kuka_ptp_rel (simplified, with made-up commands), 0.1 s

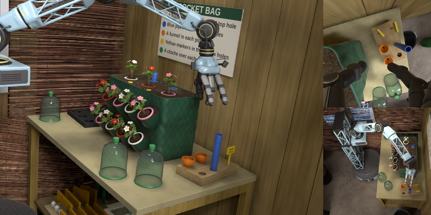R joints 29 56 -33 61 31 65 53, 695 -622 309, 7 -5 -100, -40 -92 2, 47, tips 0 -36 176, 30 124 157, 0 34 178, -30 125 157. Torso joints 519. Camera -540 -1615 682, 68 68 -27, 72 -68 11

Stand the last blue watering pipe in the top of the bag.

PTP_REL {A1 2.45, A2 2.23, A3 0.56, A4 -3.21, A5 0.79, A6 0.58, A7 0.43}
